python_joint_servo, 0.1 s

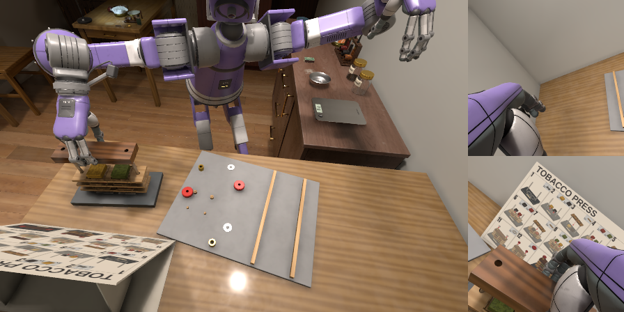R joints 145 105 -85 127 78 -86 38, 387 -434 1007, 0 0 -100, 95 -30 0, 50, tips 15 13 124, 24 78 126, 6 79 125, -10 43 56. L joints 161 66 -71 106 96 -109 40, 419 300 1215, 0 0 -100, -100 0 0, 96, tips 15 12 123, 21 -106 124, 4 -106 125, -13 -107 122. Torso joints 331. Base. Camera 837 -228 1438, -61 22 -76, 29 96 4
right.servo_j([2.532, 1.827, -1.485, 2.225, 1.361, -1.493, 0.672])
right.gripper.move(0.050)
right.move_thumb(0.015, 0.013, 0.124)
right.move_index(0.024, 0.078, 0.126)
right.move_middle(0.006, 0.079, 0.125)
right.move_ring(-0.010, 0.043, 0.056)
left.servo_j([2.816, 1.160, -1.238, 1.843, 1.679, -1.910, 0.704])
left.gripper.move(0.096)
left.move_thumb(0.015, 0.012, 0.123)
left.move_index(0.021, -0.106, 0.124)
left.move_middle(0.004, -0.106, 0.125)
left.move_ring(-0.013, -0.107, 0.122)
torso.move(0.331)
base.move(0.000, 0.000, 0.000)

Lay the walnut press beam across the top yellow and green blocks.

right.servo_j([2.529, 1.828, -1.487, 2.236, 1.346, -1.489, 0.688])
right.gripper.move(0.036)
right.move_thumb(0.016, 0.040, 0.119)
right.move_index(0.023, 0.065, 0.124)
right.move_middle(0.006, 0.065, 0.122)
right.move_ring(-0.010, 0.042, 0.056)
